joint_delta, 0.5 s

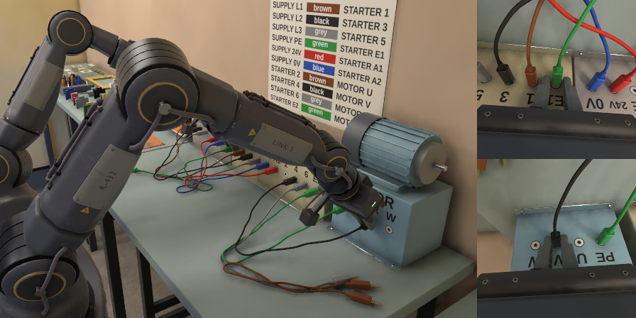R joints 12 29 -4 86 -8 23 -17, 631 -362 79, 63 1 -78, -2 100 0, 12. L joints -21 39 -13 83 -29 35 28, 641 139 80, 52 0 -86, -1 100 0, 18. Torso joints 435. Base. Camera 5 -831 526, 52 76 -39, 83 -56 0

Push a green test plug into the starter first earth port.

R508499511500503503487488 L488483491531492489513500 B500500500
